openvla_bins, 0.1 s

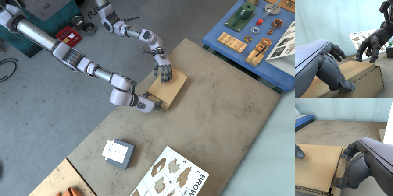R 38 6 759, 40 -21 89, 77 61 -20, 59, tips 16 10 124, 24 84 125, 5 84 125, -11 40 66, -27 38 59. L 72 -112 782, -4 92 38, -44 -36 82, 70, tips 15 -4 125, 24 -89 126, 5 -89 125, -15 -89 122, -37 -88 110. Base. Camera 802, -5 -35 -93

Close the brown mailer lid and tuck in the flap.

127 129 130 128 128 128 159 128 128 128 128 128 128 128 128 128 128 128 128 128 128 128 128 128 128 128 128 128 181 128 128 128 128 128 128 128 128 128 128 128 128 128 128 128 128 128 128
